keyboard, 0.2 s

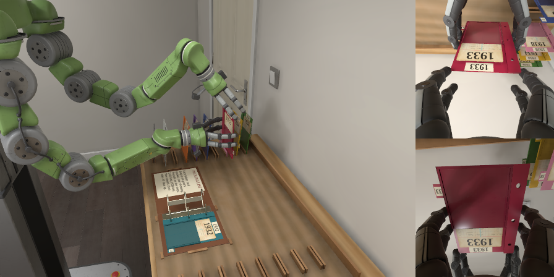R 69 503 1024, 96 -3 27, -27 -4 96, 123, tips 18 -70 147, 18 70 146, -18 69 146, -18 -69 146. L 84 402 1024, 58 80 16, -24 -1 97, 121, tips 18 69 147, 18 -68 146, -18 -62 149, -18 61 149. Base. Camera 719, -1 46 89, 100 1 0

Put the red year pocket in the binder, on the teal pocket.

R> x17 thumb 0 7 2 index 0 -11 3 middle 0 -11 3 ring 0 10 3 L> x15
